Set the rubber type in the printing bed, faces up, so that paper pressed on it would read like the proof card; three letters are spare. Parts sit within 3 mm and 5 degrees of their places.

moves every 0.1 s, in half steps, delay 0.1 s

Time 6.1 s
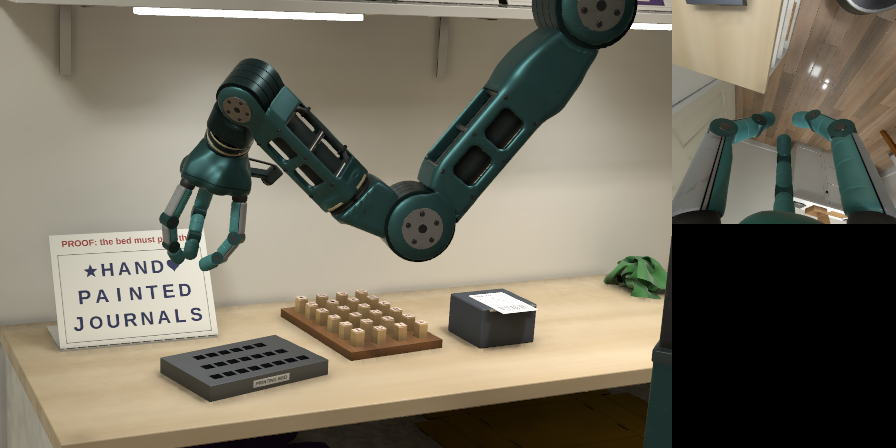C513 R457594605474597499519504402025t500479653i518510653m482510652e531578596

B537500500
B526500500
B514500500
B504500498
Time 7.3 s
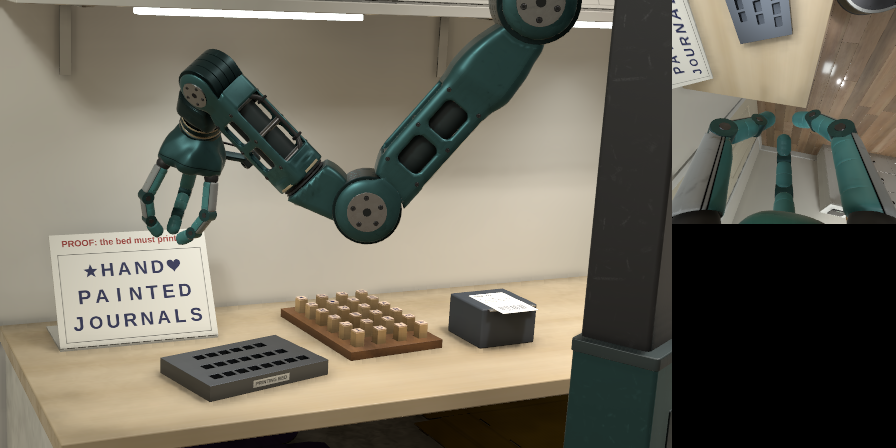C513 R449594642475597505497505400025t500479653i518510653m482510652e516578617

B500500422
R499500502 B500500422
B500500425
B500500429
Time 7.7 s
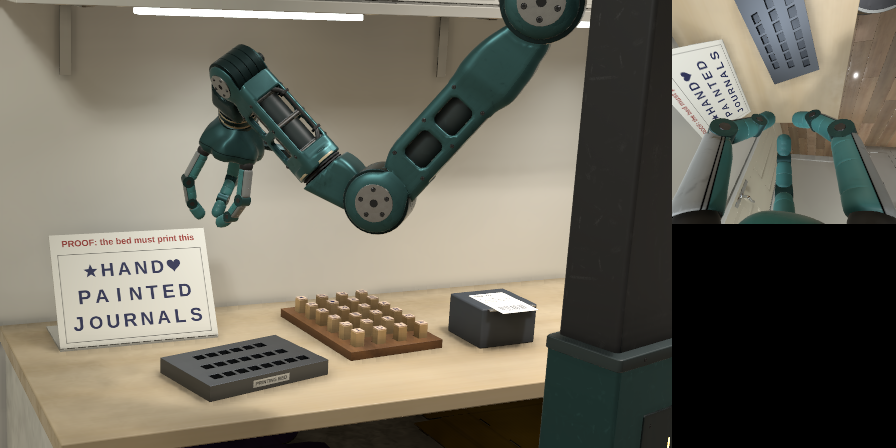C513 R461594671477597511474505404025t500479653i518510653m482510652e521578632

B501500437
B501500445
B500500455
R498500499 B500500467
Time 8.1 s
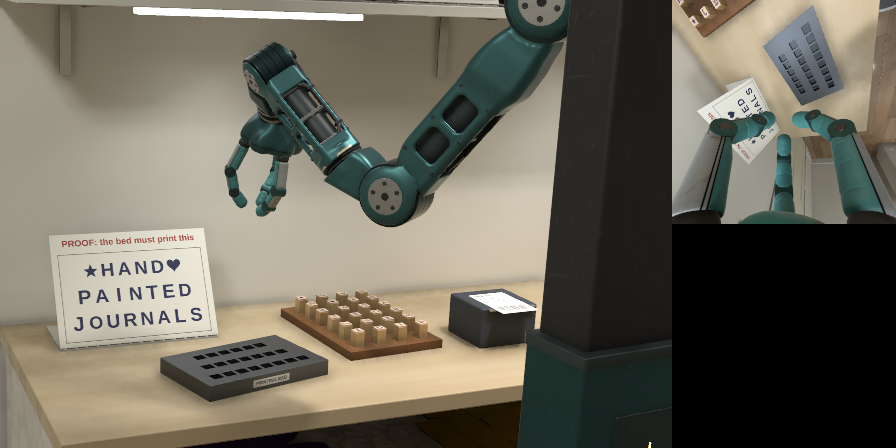C513 R474594690479597515459504409025t500479653i518510653m482510652e527578643

R498500496 B500500480
hold
R497500498
R498500499
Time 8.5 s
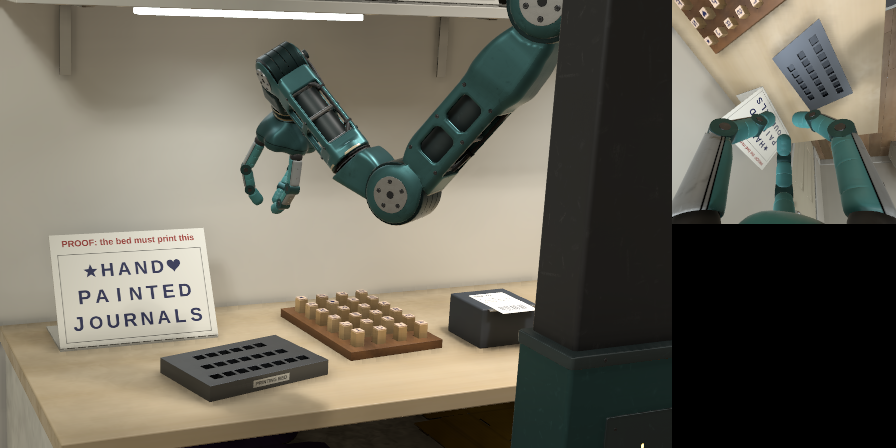C513 R480594697480597516453504412025t500479653i518510653m482510652e530578647

hold
hold
hold
R506502512500502500500
R517504524502504501500
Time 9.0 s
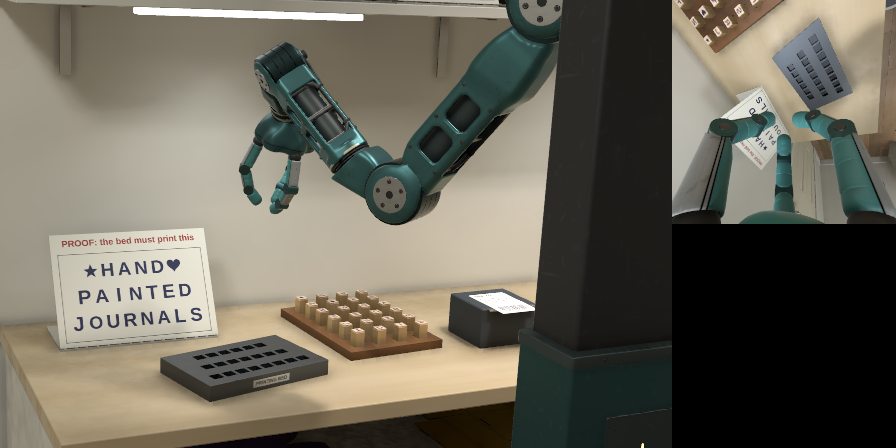C513 R479594697480597516453505412025t500479653i518510653m482510652e530578647

R533508543502508501500
R551516560500512500500
R571530569495518497500
R587542571490524493500
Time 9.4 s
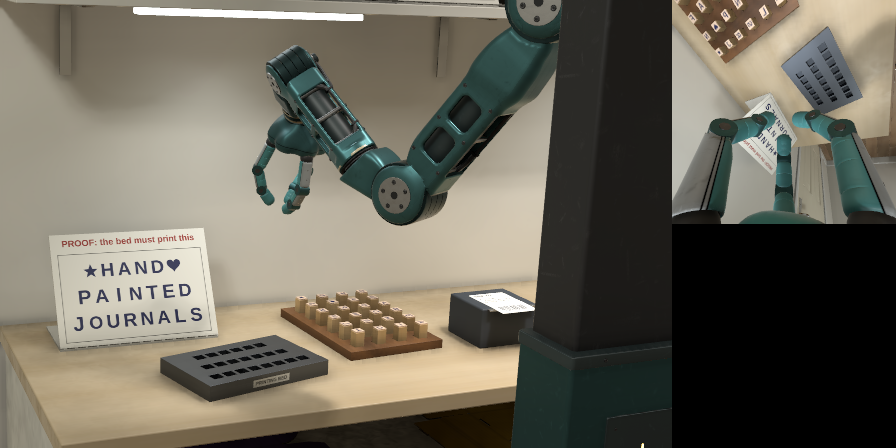C513 R486596705480596518448505415025t500479653i518510653m482510652e533579650

R592548567487528494500
R593554562487530494500
R594560558487530491500
R592566554487528491500
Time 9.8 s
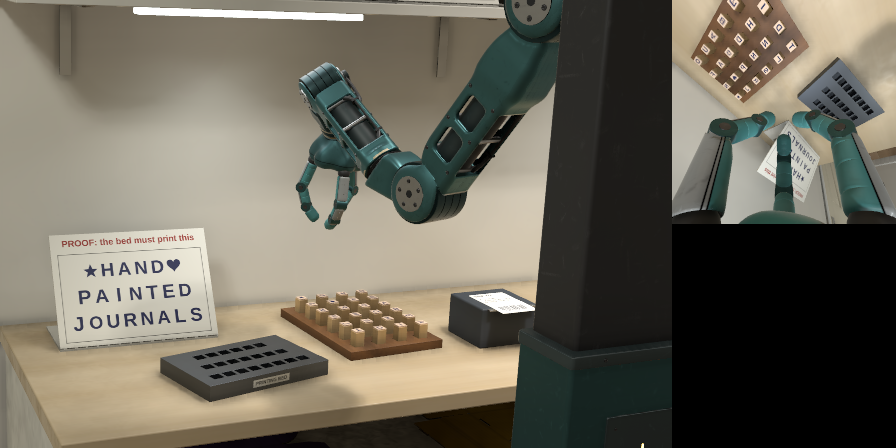C513 R505606720488598512432500426025t500479653i518510653m482510652e541580657

R585574552487528491500
R582584547489528492500
R569592541491524491500
R556596534493520493500
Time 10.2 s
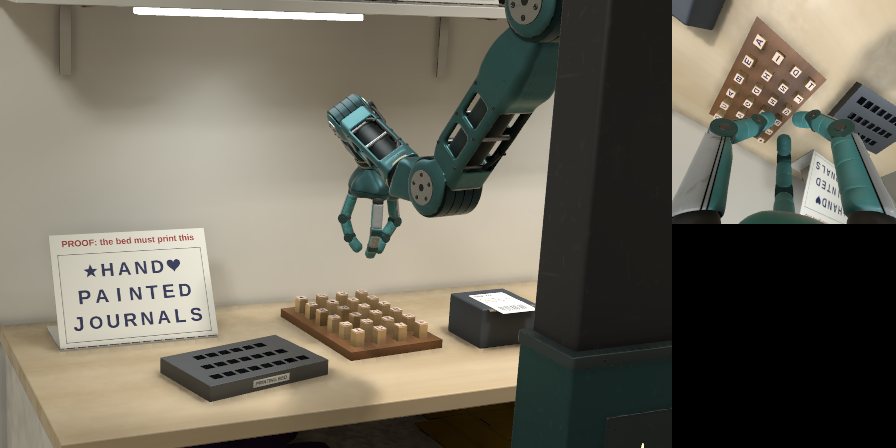C513 R524622731495600503418498442025t500479653i518510653m482510652e547579664

R537588524496512495500
R521576512500506497500
R507554505
R502536501
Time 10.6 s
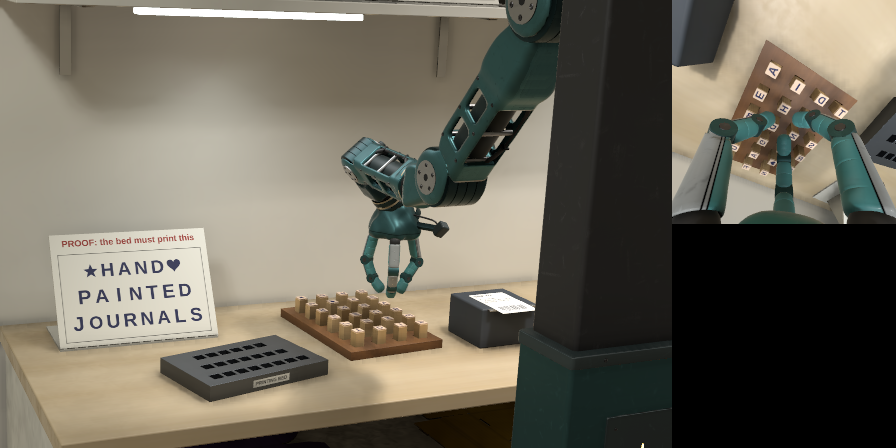C513 R533641736500600499413499451025t500479653i518510653m482510652e549576670

R500520500
R500510500
R500504500
hold
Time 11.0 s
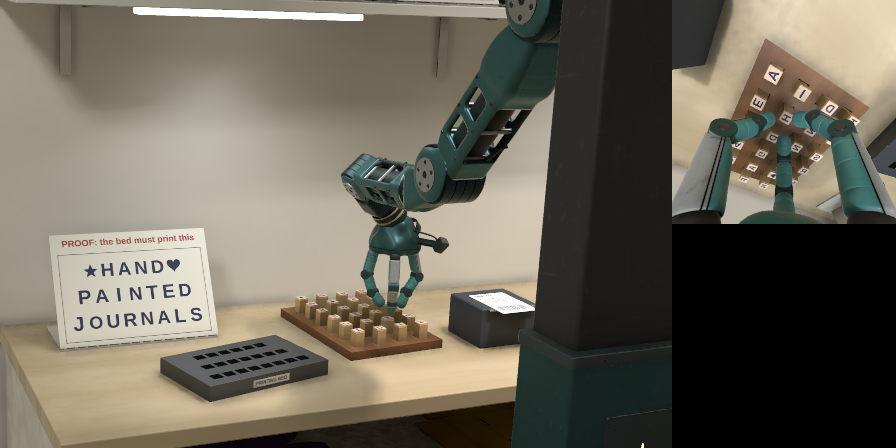C513 R534647736500600500413500451025t500479653i518510653m482510652e549575670

hold
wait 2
R497504498500502500500
R492508497
R492512497
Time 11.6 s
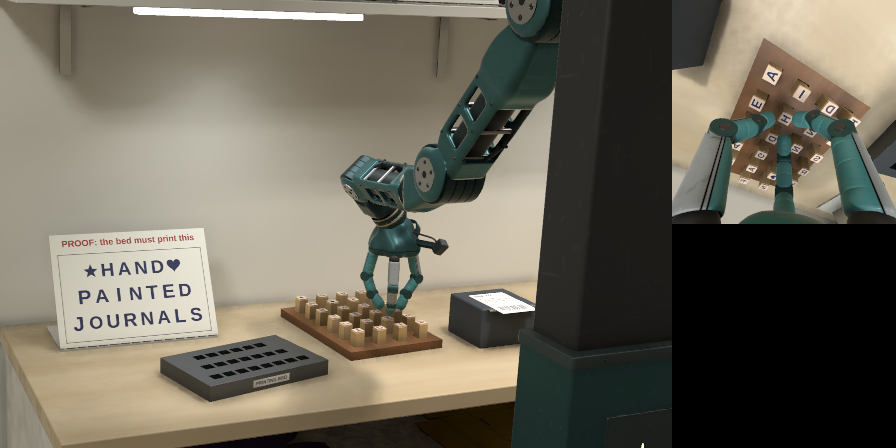C513 R533647736500600500413500452025t500479653i518510653m482510652e548575670

R494514498
R497516498
R498518499
R500520500
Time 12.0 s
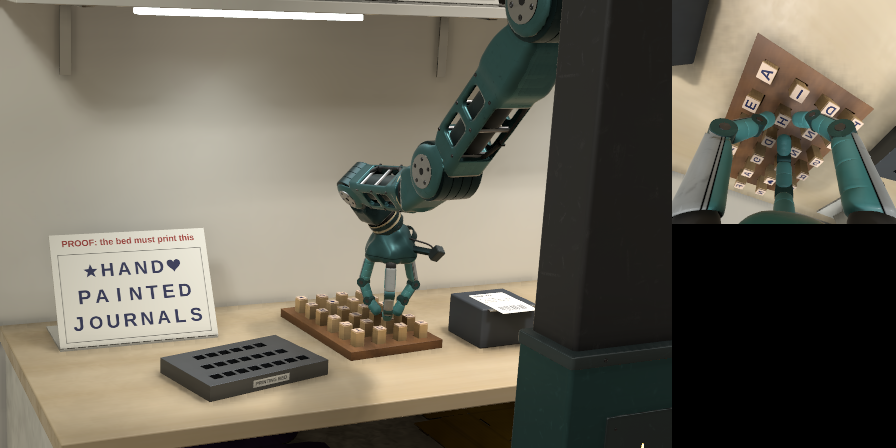C513 R532651735500600500412500452025t500479653i518510653m482510652e547574671

R500518500
R500512500
hold
hold
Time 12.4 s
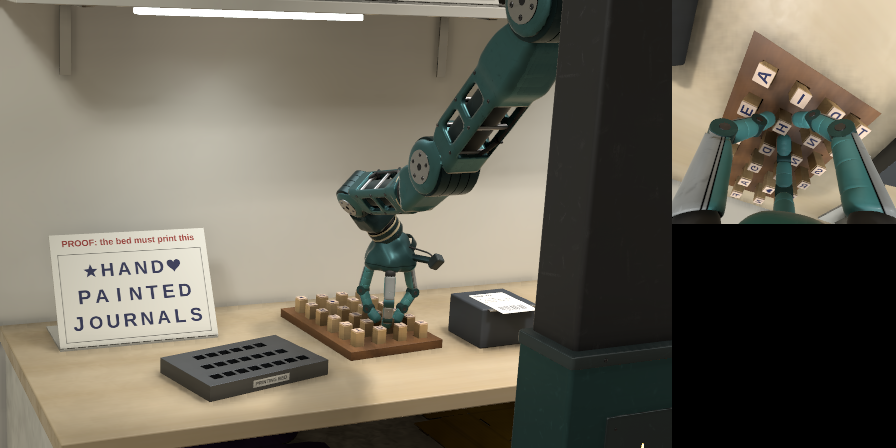C513 R532654735500600500413500452025t500479653i518510653m482510652e547573672

R502500501t500504500i497498500m502499500
Rt500506500i496497500m504498500
hold
Rt500502499i497498499m502499499
Rt500505497i493496496m506497497
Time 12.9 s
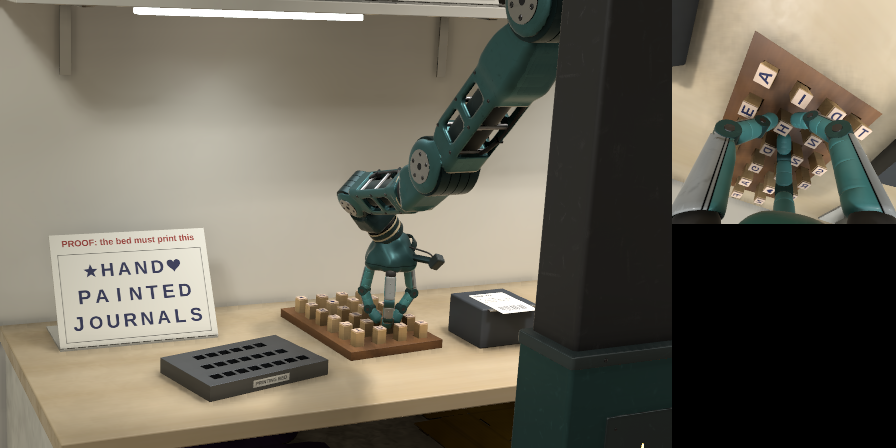C513 R532654736500600500413500452019t500483653i516509653m484509653e547573673

R498500499i492495495m507496496
Rt500506497
Rm508496496
hold
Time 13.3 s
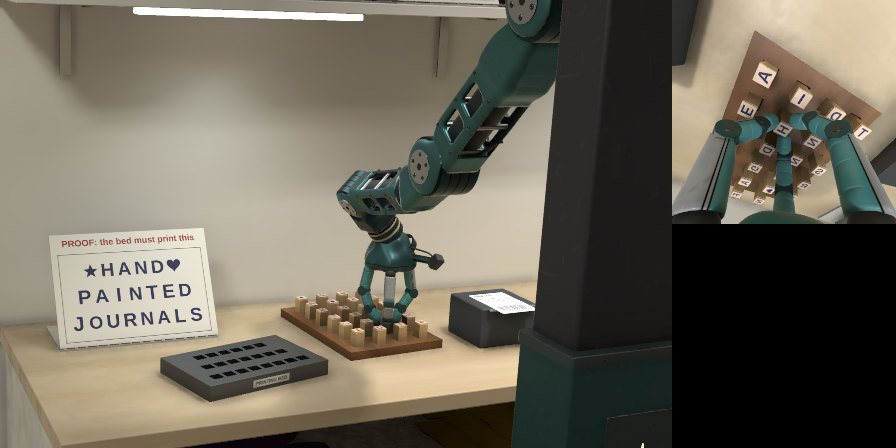C513 R532654735500600500413500452017t500484652i514508652m484509652e546573673

hold
R500492500
R500482500
R501468498
